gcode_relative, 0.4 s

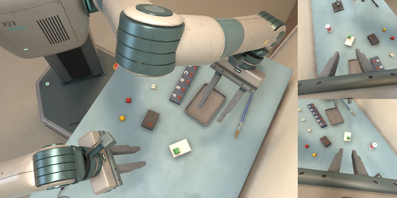R 550 187 155, -3 58 -82, 99 11 4, 30. L 475 423 139, 39 -48 -79, -81 -59 -5, 56. Camera 663 190 895, -33 9 -94, 26 97 0

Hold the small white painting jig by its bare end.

T1 G91 G1 X-2.1 Y50.3 Z-35.6 A-0.6 B0.9 C0.7 S30.4
T2 G91 G1 X30.1 Y-31.9 Z-37.6 A3.0 B3.3 C-15.4 S56.0
